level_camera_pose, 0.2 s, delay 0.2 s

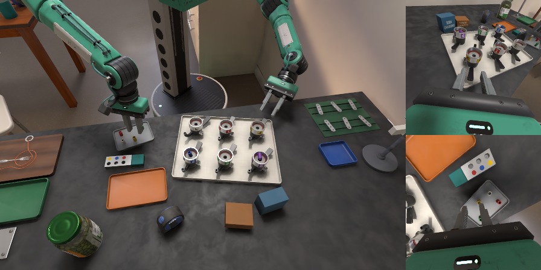R -230 580 475, -3 99 -15, -97 0 23, 28. L 240 589 567, -51 50 -70, -81 -1 58, 34. Camera 655, 0 79 61, 100 0 0
R443645369497599485403500523028 L560647392449550430419499558034

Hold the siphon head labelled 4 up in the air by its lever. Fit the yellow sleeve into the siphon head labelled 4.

R439653369497599487403501523028
